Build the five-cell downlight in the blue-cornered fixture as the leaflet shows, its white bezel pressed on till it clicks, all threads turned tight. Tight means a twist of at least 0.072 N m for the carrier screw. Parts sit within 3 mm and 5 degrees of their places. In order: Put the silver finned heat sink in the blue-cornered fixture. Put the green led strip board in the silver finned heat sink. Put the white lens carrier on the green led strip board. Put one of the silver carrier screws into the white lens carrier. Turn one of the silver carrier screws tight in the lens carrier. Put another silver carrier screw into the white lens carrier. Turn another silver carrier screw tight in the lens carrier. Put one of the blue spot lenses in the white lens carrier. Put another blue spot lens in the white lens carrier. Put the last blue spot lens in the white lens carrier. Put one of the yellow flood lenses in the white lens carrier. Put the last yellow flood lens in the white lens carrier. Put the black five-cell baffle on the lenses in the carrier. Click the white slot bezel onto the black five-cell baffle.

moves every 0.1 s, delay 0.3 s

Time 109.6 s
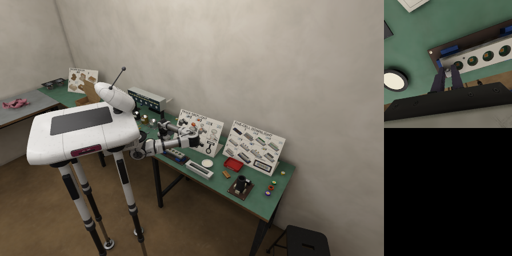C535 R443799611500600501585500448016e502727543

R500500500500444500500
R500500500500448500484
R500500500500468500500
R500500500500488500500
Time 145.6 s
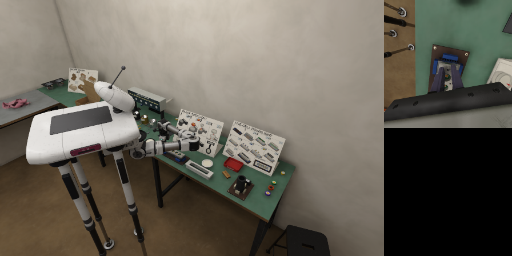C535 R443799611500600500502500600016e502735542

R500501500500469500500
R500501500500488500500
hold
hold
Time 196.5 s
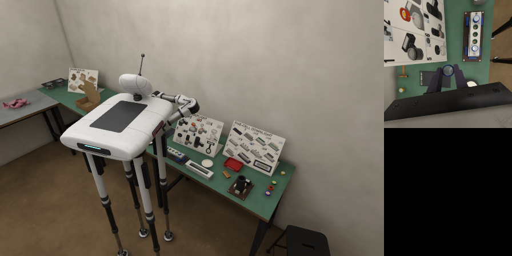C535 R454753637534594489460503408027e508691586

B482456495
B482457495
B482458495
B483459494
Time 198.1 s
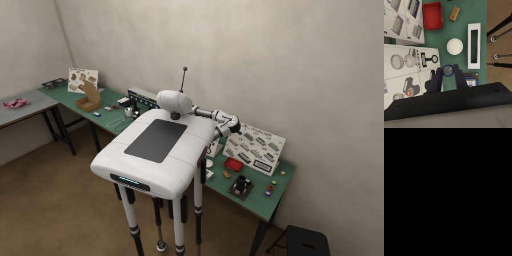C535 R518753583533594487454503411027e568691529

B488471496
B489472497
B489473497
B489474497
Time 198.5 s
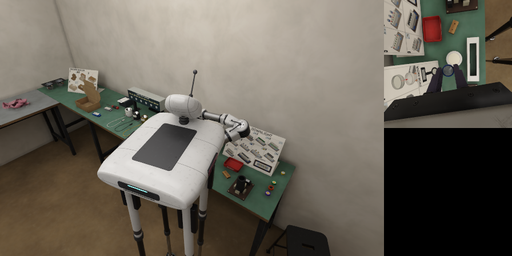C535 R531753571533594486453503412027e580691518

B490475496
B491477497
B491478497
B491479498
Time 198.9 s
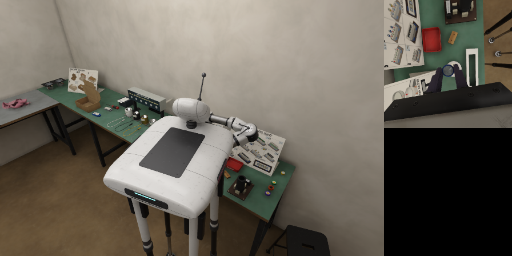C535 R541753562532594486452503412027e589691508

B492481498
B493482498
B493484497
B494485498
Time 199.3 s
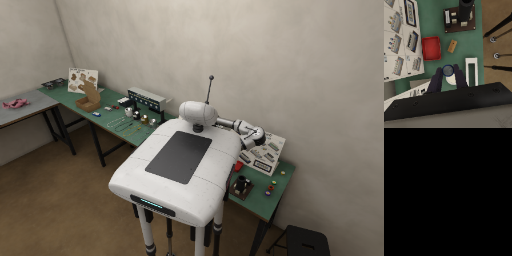C535 R549753554532594486452503412027e596691500

B495486498
B495487498
B495489499
B496491499
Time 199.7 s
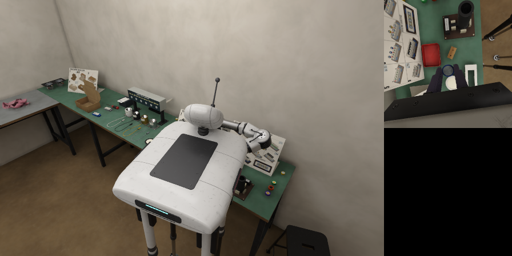C535 R555753549532594486451503413027e602691495

B497493499
B498494499
B498495499
B498496500
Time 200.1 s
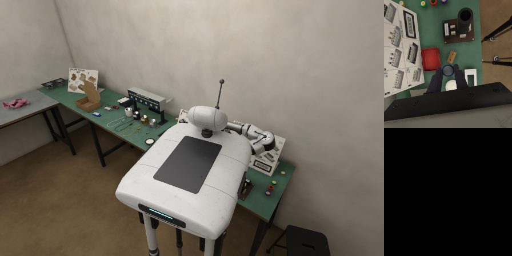C535 R559753545532594486451503413027e605691491

hold
hold
hold
R482507510500501500500
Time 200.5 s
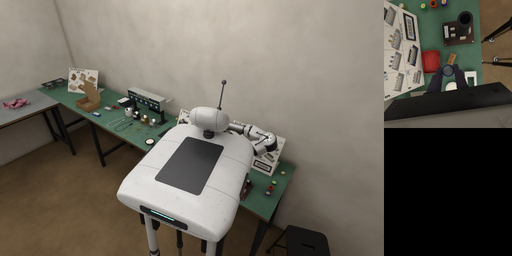C535 R560753543532594485451503413027e607691489

R464513520499502500500
R455516527
R454517528500501500500e477512561
R454516527500502500500e477523560
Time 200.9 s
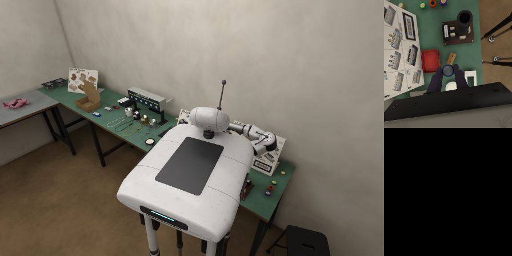C535 R555755546532594485450503414027e603690500

R454516528e471520556
R453516529500501500500
R453516529500501500500
R453516527500501501500
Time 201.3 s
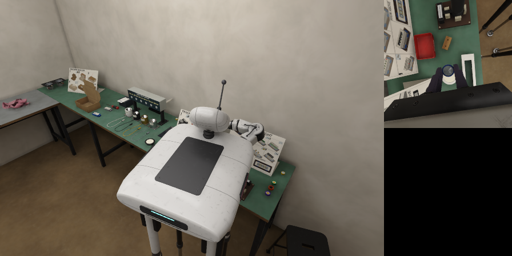C535 R535762558532593482448502415027e592697525

R453516526500502501500
R452516526e454507532
R452517525500502500500e453507528
R452517524
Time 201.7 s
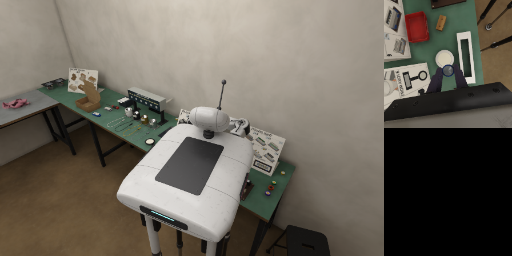C535 R515769570532593481446501416027e574702544

R452518524501502501500
R452518524501502501500
R452517524501502501500
R452517524500502501500
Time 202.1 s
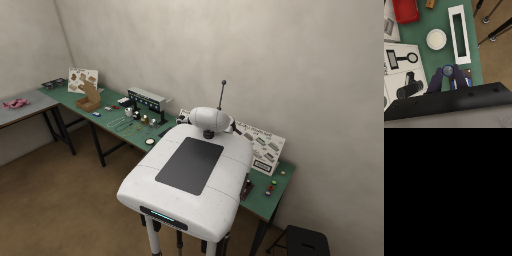C535 R494777580532592479444501417027e553707556

R455517523
R464514518501501500500
R474510513501501500500
R484506509
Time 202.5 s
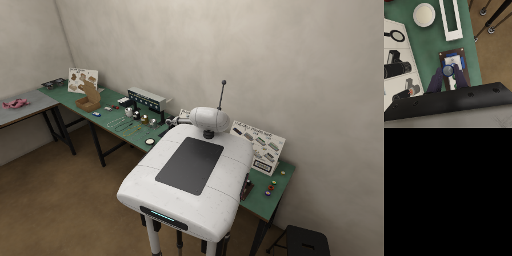C535 R473784590530593477441500419027e531716562

R490504506
hold
R499501501
hold
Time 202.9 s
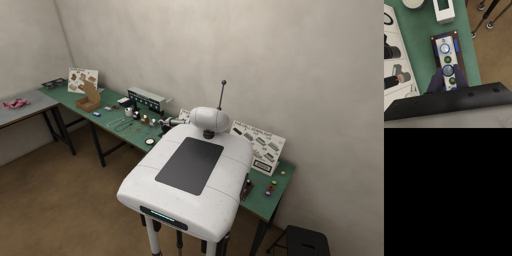C535 R463788595530593477440500420027e521719562

hold
hold
R500509500498500499500
R500518500497500498500
R500518500498500498500
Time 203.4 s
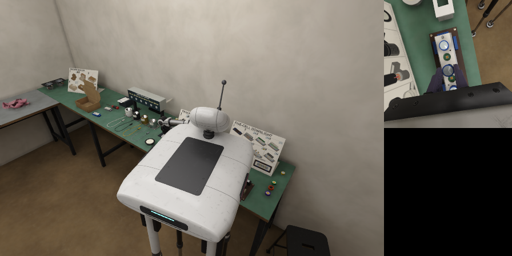C535 R462789596530593478440500420027e520720562

R501511501
R501506501
R500506500
R500507500
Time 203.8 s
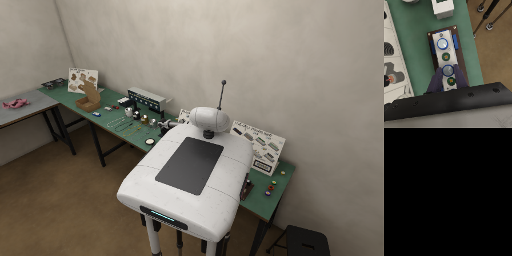C535 R462795596532591475440499420027e518724562

R500507500
hold
hold
R499501500500500500513
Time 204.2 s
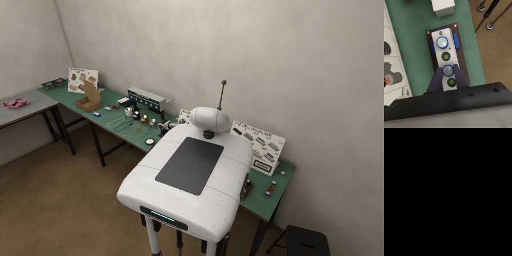C535 R462798596532591475440499420027e518725562

hold
hold
hold
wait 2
R501498500500500500504
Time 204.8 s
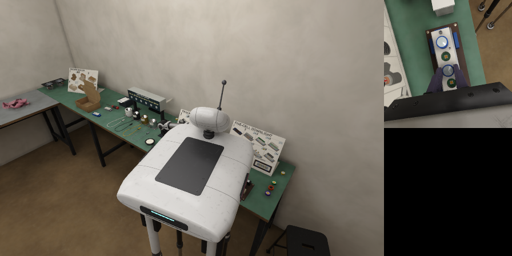C535 R462798596532591475440500420030e517726562

R501489500
R503480499500501500500
R514477495501505501500
R527477491501510502500
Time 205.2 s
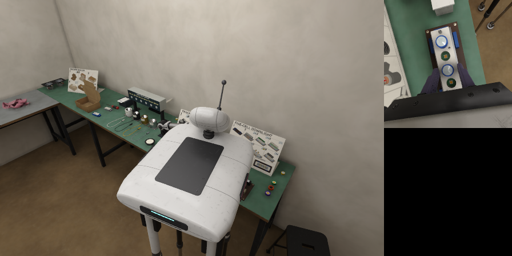C535 R462798596532591475440499420044e518725562

R538478487501515502500
R544479485502518502500
R548481483502519502500
R549483483502519502500
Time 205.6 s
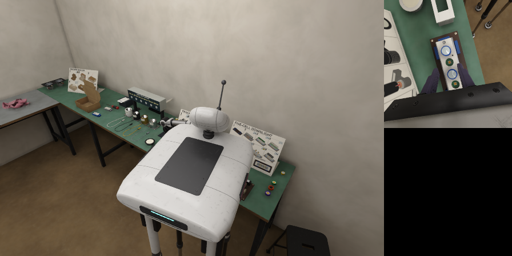C535 R470788593528592473432499427044e533717562

R550486483502520501500
R550489483502520501500
R551494483502520502500
R551498484502520501500
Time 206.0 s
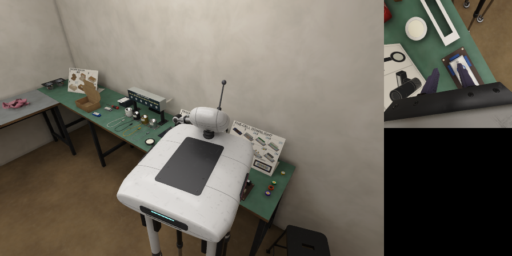C535 R490780586517594471415500448044e559709554

R551502483502520500500
R551503483502520500500
R551503483503520501500
R551502483503520500500
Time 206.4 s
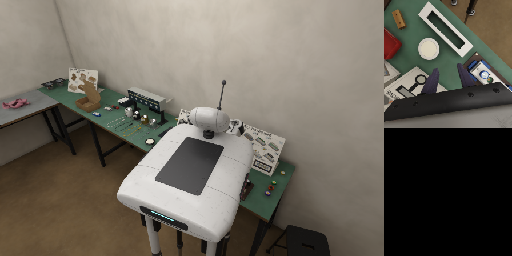C535 R512778579507595471403500476044e581705540

R551501484502520500500
R551500484502520500500e534506452
R551499483502520499500e531510451
R552499483502520499500e524504451
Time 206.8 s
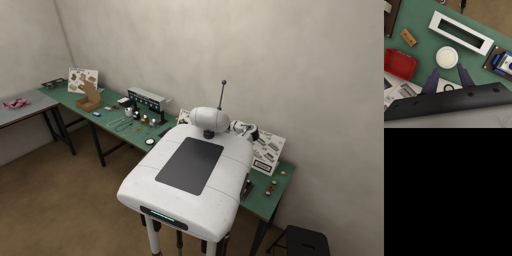C535 R534779572498597474400500506044e598702520

R551499484502520499500e518497451
R551500483502519498500e514496452
R552501483502519498500
R552501484502520498500
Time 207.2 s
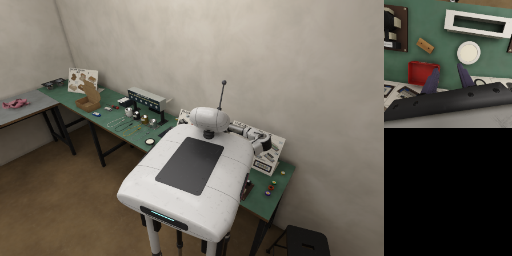C535 R557778565491597479407499536044e609704498

R552501484502520498500
R552502483502520498500
R552502482502520498500
R552502482502520497500
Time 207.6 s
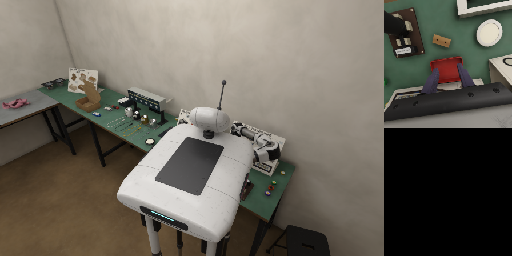C535 R579779558489598486421500562044e613703479

R552501482501520497500
R552501482501519497500
R552501482501519497500
R552502482501520497500
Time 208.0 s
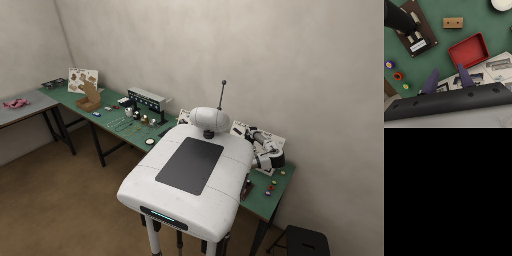C535 R602780550488599492443500582044e613703465

R552503482501520497500
R552505483501520497500
R553506484500521497500
R553507485500521497500
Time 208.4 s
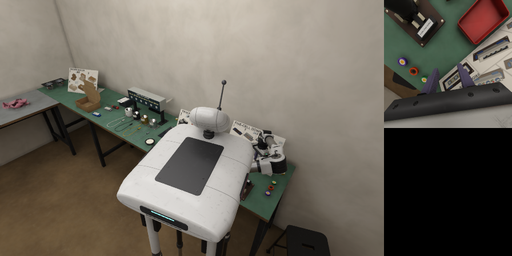C535 R624780542490599497470500595044e612703457

R553509488500521496500
R553511493500521496500
R551515502500521496500
R545518511499520496500
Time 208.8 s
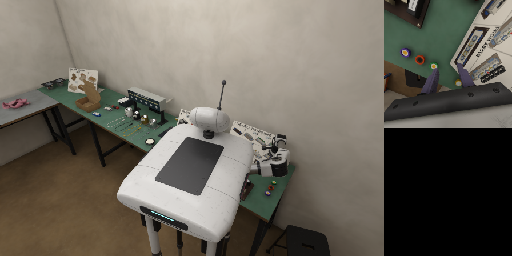C535 R647783536493600500501500600044e613707456

R532516516499515497500
R520513517499509498500
R511508514500505498500
R505506510500503498500
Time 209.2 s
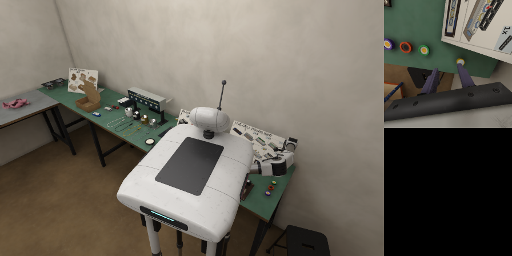C535 R668790537498600500531500595044e616714468

R502503505
hold
hold
hold
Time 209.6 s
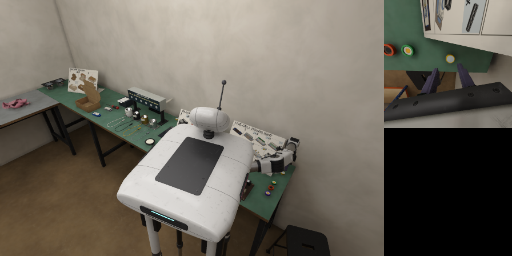C535 R672793542500600500538500592044e616717473

hold
R500515503
R500530505
R500533504
R500526501
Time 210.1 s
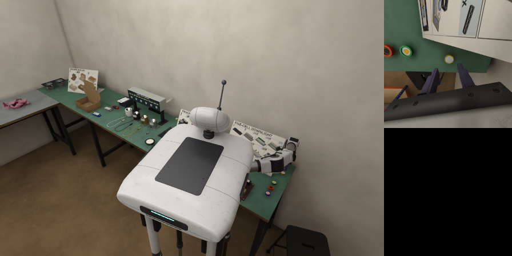C535 R672794543500600500538500593044e616718474

R500518500
R500513501
R500508501
hold
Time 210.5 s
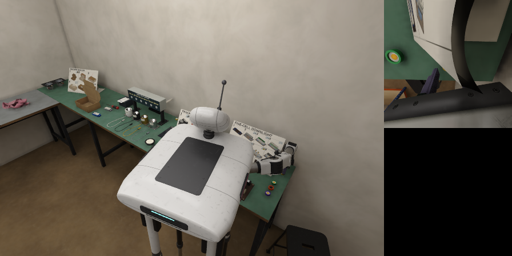C535 R672806544500600500538500593044e617724476

hold
R500499499500500500460
R500500500500500500460
R500500500500500500460
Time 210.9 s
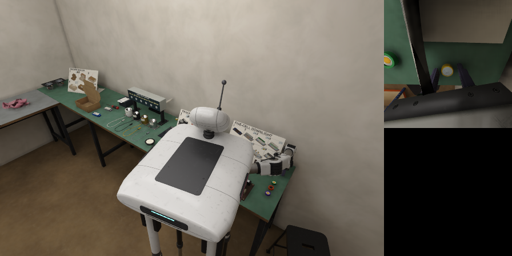C535 R672809544500600500538500593044e617725476

hold
hold
R500500500500500500468
hold
hold
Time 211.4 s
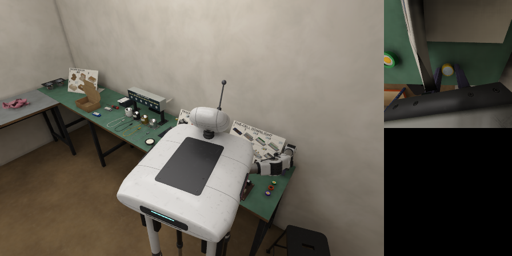C535 R672809544500600500538500593027e617725476

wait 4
R500494500
R499487499500499500500
R494480490501495501500
R488475480502490502500
R483472471502485502500
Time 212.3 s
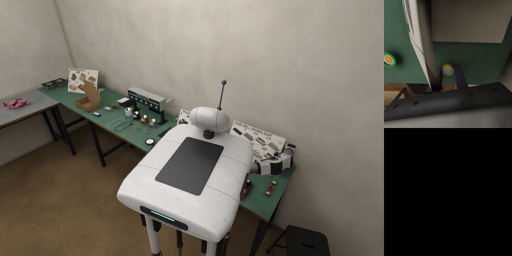C535 R672807544500600500537500593027e617724476

R477472467501482503500
R468473470501479503500
R460474477501477503500e488482459
R454478491500477502500
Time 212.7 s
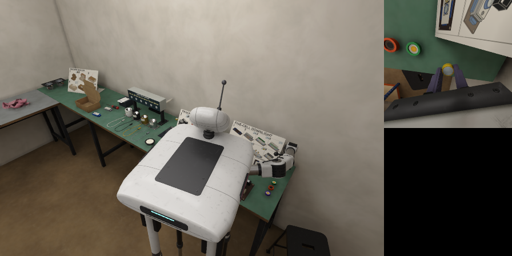C535 R665795533498600502518498598027e615715460

R450482504500479501500
R448487515499481500500
R449490521499483499500
R450492524499483499500
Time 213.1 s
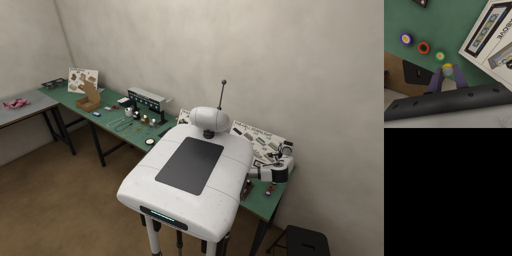C535 R646785528496600502485497599027e610707447

R450493523500483499500e502499510
R449493522500483499500e505509509
R448494521500482499500e505506513
R448494519500481500500
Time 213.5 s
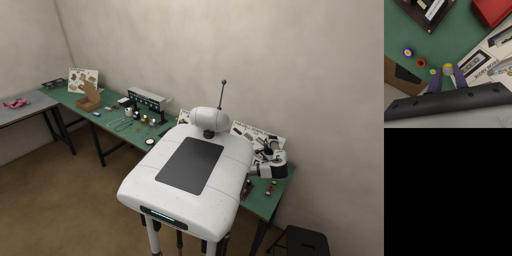C535 R624781537498600500460499592027e610702450

R447495517500481500500
R447496516500480500500
R447496516500480500500
R447497516500480501500
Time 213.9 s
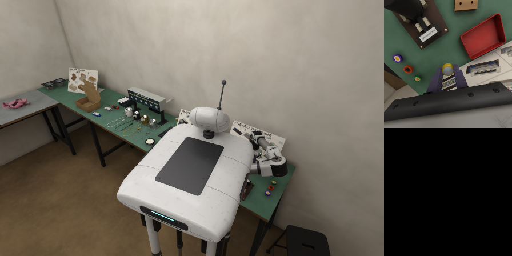C535 R602779545500600500437500577027e611703457

R447497517500480501500
R448498517500480500500
R448499518500480500500
R447499519500480500500
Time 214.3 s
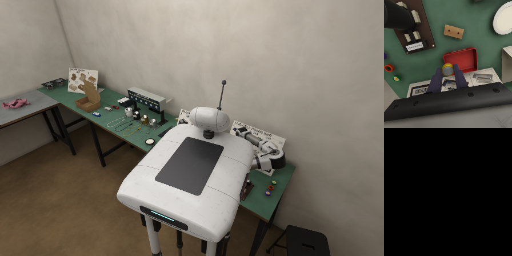C535 R579777552500600500416500555027e612701470

R447499519500480501500
R448500519501479501500
R448500519501480500500
R448500518500480500500
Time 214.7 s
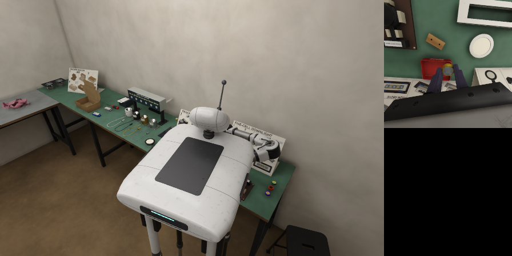C535 R556777560500600499404501527027e610700490

R447501518500480500500
R447502518500479501500e476509550
R447503518500479501500e473510548
R448504517501480500500e469509546
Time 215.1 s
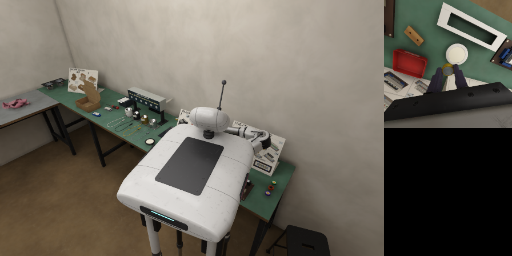C535 R533777568501600500400501496027e602701513

R448505517501480500500e465508544
R448507517500480501500
R448509518500480501500
R448511518501480500500
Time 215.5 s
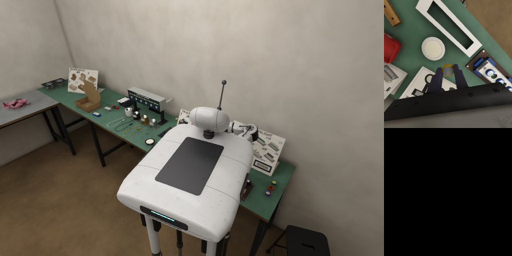C535 R510779575501600500406501466027e589705533

R448511517501480500500
R449512517500481500500
R452514516500482501500
R461513513501485501500
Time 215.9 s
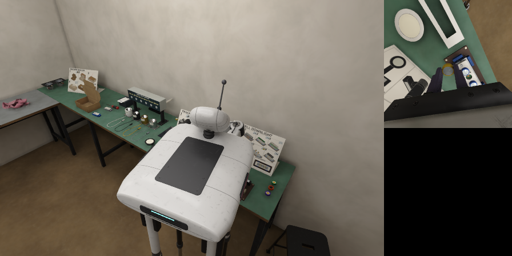C535 R487783583501600500421500439027e570710549

R472511510501489500500
R482507507501493500500
R489504504500496501500
R495502502500498501500
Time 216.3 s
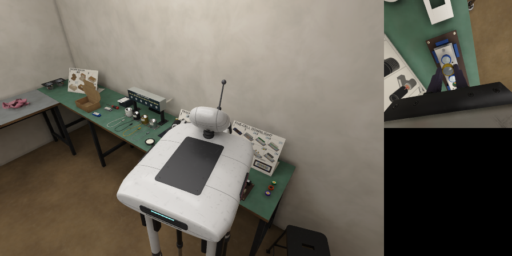C535 R470789588501600500436500423027e554716557

hold
hold
hold
hold
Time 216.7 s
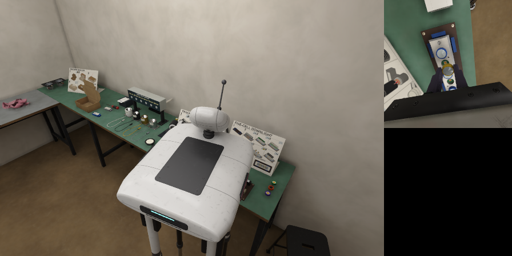C535 R467790589500600500439500421027e551717558

R503509503500499500500
R505517506
R504516505
R502510502
R501507500
R500507500
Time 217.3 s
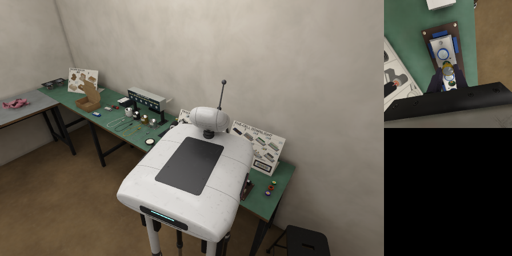C535 R468794591500600500440500420027e552720559

R500507500
R500506500
R500504500
hold
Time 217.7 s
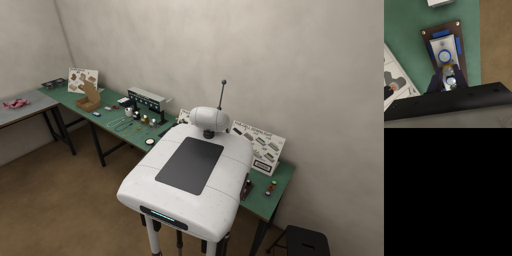C535 R469798591500600500440500420027e552721559

hold
R500503500500500500514
hold
hold
hold
